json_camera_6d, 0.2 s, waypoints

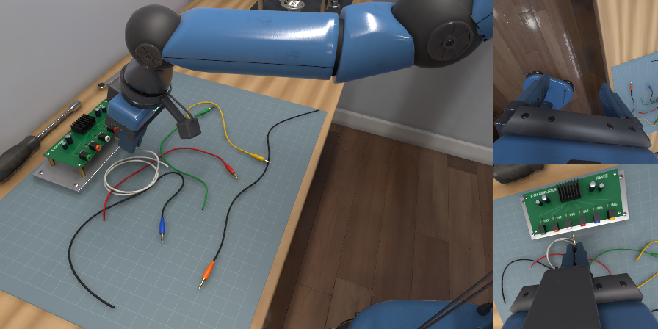R -198 -39 610, -39 52 76, 38 -66 65, 7. L 113 224 201, -22 66 72, -64 -65 40, 94. Camera 477, 5 -68 -73
{"right": {"position": [-0.198, -0.039, 0.610], "rotation": [-0.836, -0.545, -0.062, 0.382, -0.659, 0.647], "gripper": 0.007}, "left": {"position": [0.113, 0.224, 0.201], "rotation": [-0.735, 0.371, -0.567, -0.641, -0.653, 0.404], "gripper": 0.094}}

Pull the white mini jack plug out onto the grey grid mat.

{"right": {"position": [-0.191, -0.055, 0.634], "rotation": [-0.740, -0.656, 0.147, 0.600, -0.547, 0.583], "gripper": 0.000}, "left": {"position": [0.113, 0.224, 0.202], "rotation": [-0.735, 0.371, -0.567, -0.641, -0.653, 0.404], "gripper": 0.094}}
